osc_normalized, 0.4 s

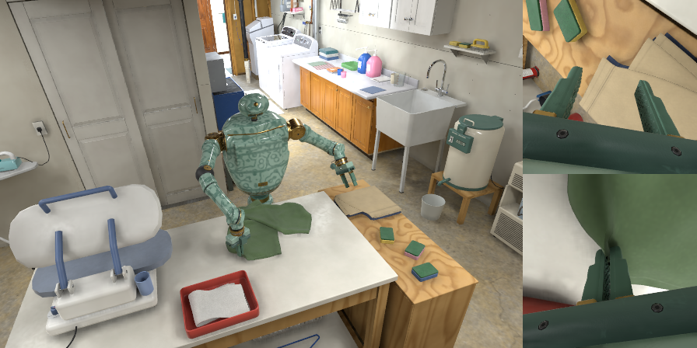R 633 -231 32, 8 -2 -100, -51 86 -6, 3. L 407 443 132, 55 19 -81, -76 -28 -58, 60. Base. Camera 1822 -317 1162, -85 16 -51, 23 97 -8

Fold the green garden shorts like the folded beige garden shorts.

[0.116, -0.125, 0.029, -0.149, -0.126, -0.021, 0.90, 0.000, 0.000, 0.000, 0.000, 0.000, 0.000, -0.09, 0.000, 0.000, 0.000]
